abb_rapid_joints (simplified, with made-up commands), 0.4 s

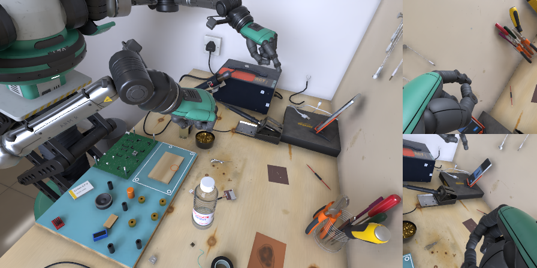R joints 67 33 -43 95 77 -71 3, 566 -39 232, -7 30 -95, 69 71 17, 0, tips 17 39 106, 19 51 107, 7 44 69, -10 41 61, -22 40 55. L joints 92 69 -77 99 73 -39 6, 646 288 264, 41 -1 -91, -82 44 -38, 0, tips 33 -78 95, 29 -110 121, 5 -40 64, -10 -38 59, -22 -37 55. Torso joints 216. Base. Camera 730 -430 558, -27 72 -64, 91 41 7
T_ROB_R: MoveAbsJ [67.4,33.3,-42.7,94.6,77.4,-70.8,2.7], v10, fine, tool0;
T_ROB_R: g_MoveTo 0.0;
T_ROB_R: Set_thumb [17.1,39.4,105.5];
T_ROB_R: Set_index [19.5,51.2,107.2];
T_ROB_R: Set_middle [6.6,44.1,68.5];
T_ROB_R: Set_ring [-10.3,41.0,61.1];
T_ROB_R: Set_little [-21.7,40.3,55.3];
T_ROB_L: MoveAbsJ [92.3,69.0,-76.6,98.7,73.3,-38.8,5.9], v10, fine, tool0;
T_ROB_L: g_MoveTo 0.0;
T_ROB_L: Set_thumb [32.9,-78.3,94.8];
T_ROB_L: Set_index [28.8,-109.9,121.4];
T_ROB_L: Set_middle [5.1,-40.0,64.0];
T_ROB_L: Set_ring [-9.5,-37.5,59.3];
T_ROB_L: Set_little [-21.7,-37.2,55.2];
Set_torso [216.3];
Set_base [0.0,0.0,0.0];

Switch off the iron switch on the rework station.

T_ROB_R: MoveAbsJ [67.3,33.4,-42.7,94.8,77.3,-70.8,2.8], v200, fine, tool0;
T_ROB_R: Set_thumb [17.2,40.7,105.5];
T_ROB_R: Set_index [19.9,49.5,106.2];
T_ROB_R: Set_middle [6.6,44.2,68.5];
T_ROB_R: Set_ring [-10.5,41.3,60.9];
T_ROB_R: Set_little [-21.3,40.3,55.3];
T_ROB_L: MoveAbsJ [92.3,69.2,-76.5,98.9,73.3,-38.8,6.0], v300, fine, tool0;
T_ROB_L: Set_thumb [33.0,-78.0,95.3];
T_ROB_L: Set_index [28.6,-109.4,121.1];
T_ROB_L: Set_middle [5.1,-40.1,63.6];
T_ROB_L: Set_ring [-9.5,-37.7,58.6];
T_ROB_L: Set_little [-21.6,-36.7,54.6];
Set_base [-36.8,-6.3,7.7];
